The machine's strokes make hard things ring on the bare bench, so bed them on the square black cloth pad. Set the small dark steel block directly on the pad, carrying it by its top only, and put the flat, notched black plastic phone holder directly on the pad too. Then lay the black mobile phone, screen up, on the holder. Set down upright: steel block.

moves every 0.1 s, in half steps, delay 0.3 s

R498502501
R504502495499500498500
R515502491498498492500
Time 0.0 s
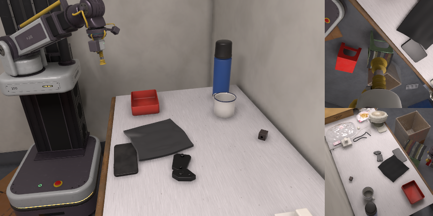C529 R440572471504600492594494465040e409531485

R531502486494498485500
R547504481490496480500
R562506479487496475500
R575506477484496470500
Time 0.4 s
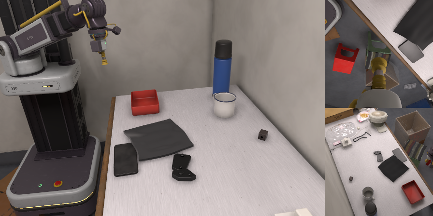C529 R443573470507599491594490466040e410531486

R581506475482494466500
R581506475481494465500
R581508472483496464500
R581508472484496465500
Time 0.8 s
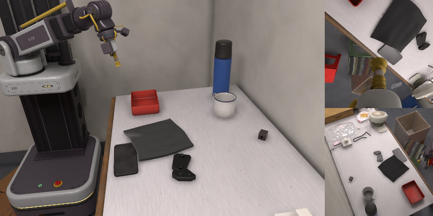C529 R457574466526595481591469471040e414533486

R586512472485496467500
R590514472485496467500
R596516470487496475500
R600516468493496484500
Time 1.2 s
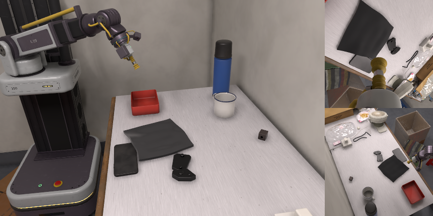C529 R475575461549583471581445480040e420538485

R602520467495496491500
R602524467498496497500
R600526468499496498500
R600528468
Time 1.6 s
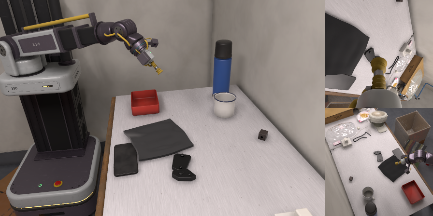C529 R496578455562571467572432487040e433545482

R598532469501498497500
R595534469500498496500
R595538469499496498500
R594542470
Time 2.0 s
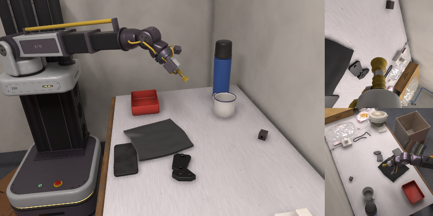C529 R518584448563570468571431489040e454549475

R592546471503498505500
R590550472508498514500
R585548475513498525500
R579548476514498531500
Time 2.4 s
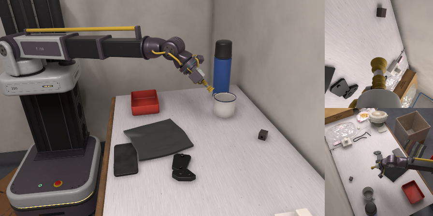C529 R538593442564570469571430490040e473556468

R572546476516498535500
R567546476516500535500
R568548478516500535500
R567550479516498535500
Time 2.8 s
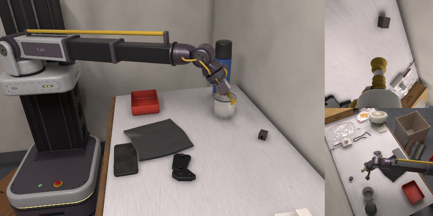C529 R556603437551583476583446486040e498559459

R560550480515498533500
R551546484513500530500
R539540488511500522500
R529530490507500512500
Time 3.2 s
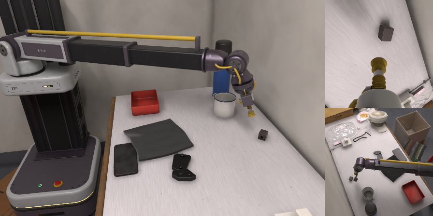C529 R571613433528595487594470482040e523562449

R515518494503500505500
hold
hold
hold
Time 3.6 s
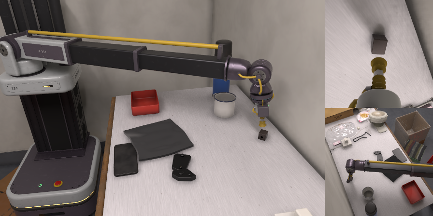C529 R579621430515599493597484480040e540567443

hold
hold
R498500497
hold
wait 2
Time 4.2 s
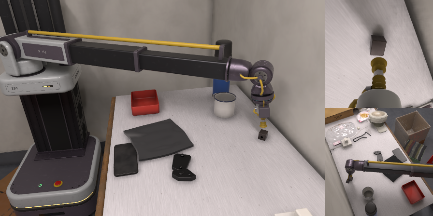C529 R579622430514599493597485480040e541568443

R498504501501500502500
R499510503502500503500
hold
hold
hold
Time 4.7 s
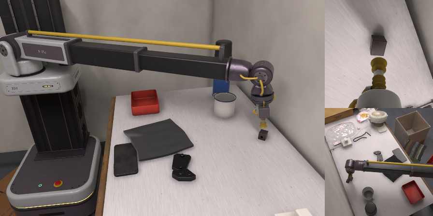C529 R579622430514599494597486480040e541568442

R501508502499498498460
R505518504498498497500
R506526506498500497500
R505526504500500496500
R503522501
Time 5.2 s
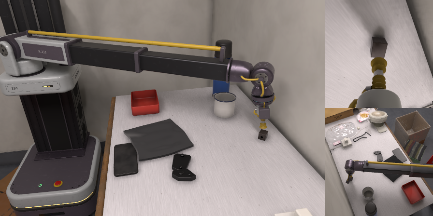C529 R579623431513599494597486481040e542569443

R501516497499500498500
hold
R499504498
R497504502
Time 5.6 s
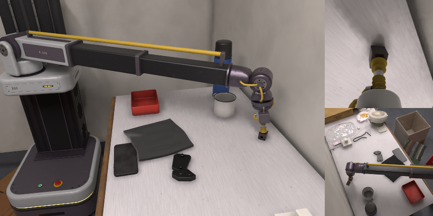C529 R581629432516599493597484481000e542574444

R492504502
R492504502
hold
R497498499
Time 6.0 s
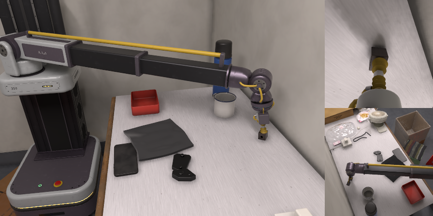C529 R581629432516598493597483481000e543575444

R497490499
R493480500
R489468502
R484460505
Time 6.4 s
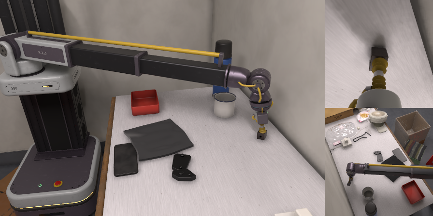C529 R580629433516599493597483481000e542575445

R481460507
R484474505
R491490501
hold
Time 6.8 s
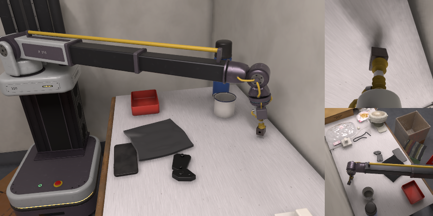C529 R578623433516598493597483481000e540570446

hold
R484494500
R468492505
R443490510501502502500
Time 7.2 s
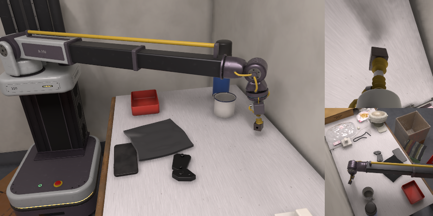C529 R576620434516599493597483481000e538567446

R425492514502502503500
R405494517502502503500
R395496519503502505500
R391496521503502505500
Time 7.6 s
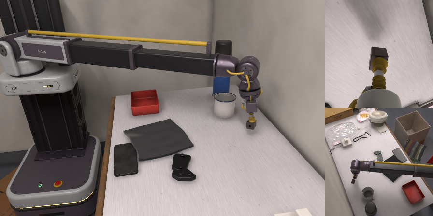C529 R568619436515599493597484480000e532566448

R388498520504504507500
R387498521504504507500
R389500522504504507500
R389500522504502507500
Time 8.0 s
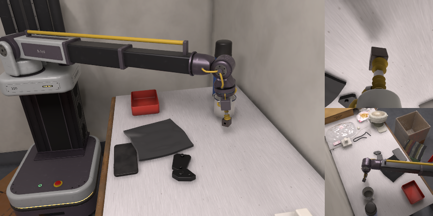C529 R547618440511599495597488479000e513566452

R389500522503504505500
R390500519503504505500
R390500519504504507500
R389500522504504507500
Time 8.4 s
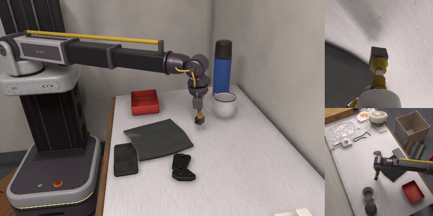C529 R524618445506600497597493476000e493566456

R392500522503504505500
R397508519502504503500
R410518514502504503500
R439528511
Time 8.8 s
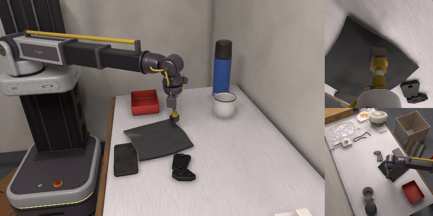C529 R501618450502600500596498473000e472567460

R466532506
R487530501
R496520498
R499510498
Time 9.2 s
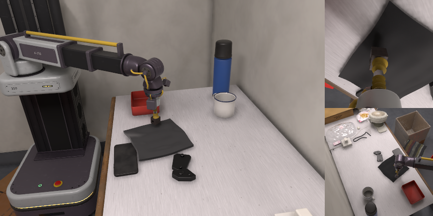C529 R485623454500600501596500471000e456570464

hold
hold
R497502499500502500530
hold
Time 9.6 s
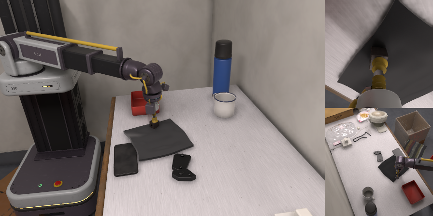C529 R484626454500600501596500471000e455574465

hold
hold
R498498497
R498488497
R498478497499500498500
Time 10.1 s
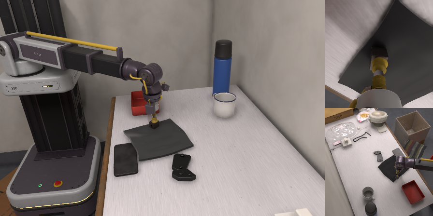C529 R484627454500600500595500470040e455574465

R501464490495500491500
R506456478490502483500
R516458456485504474500
R525466436483506471500
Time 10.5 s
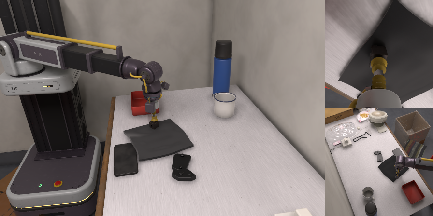C529 R484624454500600500595500470040e454572465

R529482424482506469500
R533494418483508471500
R536498409487508478500
R540500404494508490500
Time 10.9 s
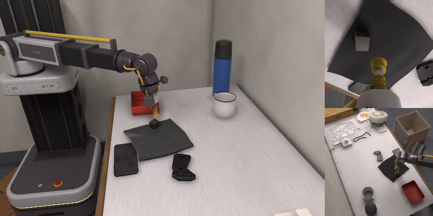C529 R488616445516598490593482468040e450566462

R539506405504508507500
R536512409515508521500
R533518415521506527500
R529526424522504529500
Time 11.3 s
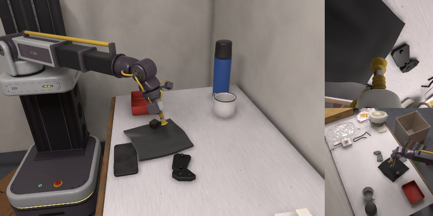C529 R495614427530593480587465466040e452567450

R525532436521504527500
R519534447516504523500
R512530462511502514500
R507524477507502508500
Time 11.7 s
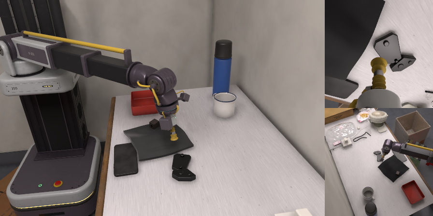C529 R503618410512599491590485459040e469567428

R503516489
hold
hold
hold
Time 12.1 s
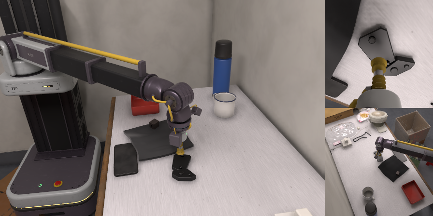C529 R506624401500600500590500456040e478572416

hold
R498512497500500500460
R498524497
R498532497
R497532499
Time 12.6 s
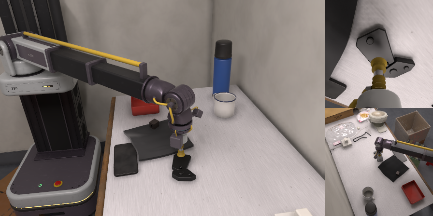C529 R507625401500600500590500456040e479572415

R497526499
R497520499
hold
hold
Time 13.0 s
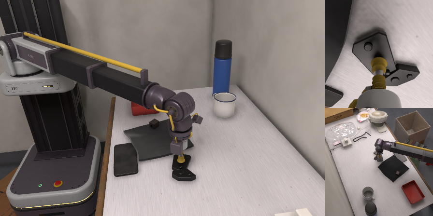C529 R506631401500600500590500456000e479577415

R501498497
R501492497
R499482498
R497474499
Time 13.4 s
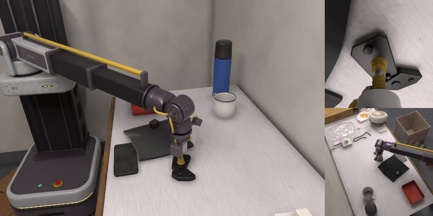C529 R506633401500600500590500456000e479579415

R496466498
R498462497
R499474498
R499490498
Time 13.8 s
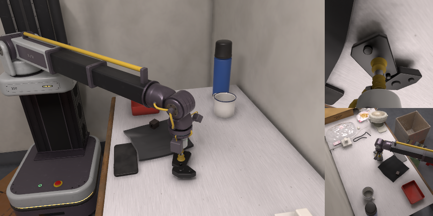C529 R506628401500600500590500456000e479576415

hold
hold
hold
hold
R497502499
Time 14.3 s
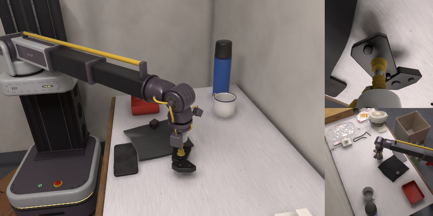C529 R506624401500600500590500456000e479572415

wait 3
R495498503500504500500
R490494511500510500500
R485488518500518500500
R484486524500526500500
R481488527500532500500
R480490528500536500500
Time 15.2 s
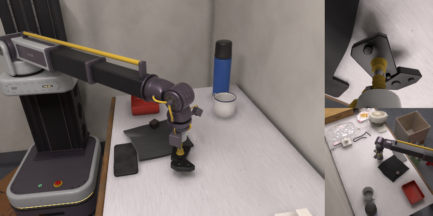C529 R506623402500600500588500453000e478571416

R480490528500538500500
R481492527500538500500
R483494526500538500500
R482496525500536500500
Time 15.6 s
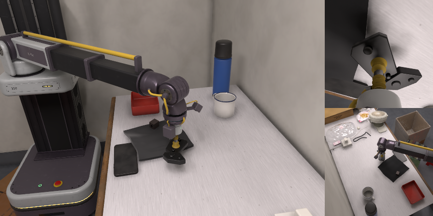C529 R502621408500600500576500435000e475569422

R482498525500536500500
R481498527500538500500
R482500529500538500500
R481502530502538499500
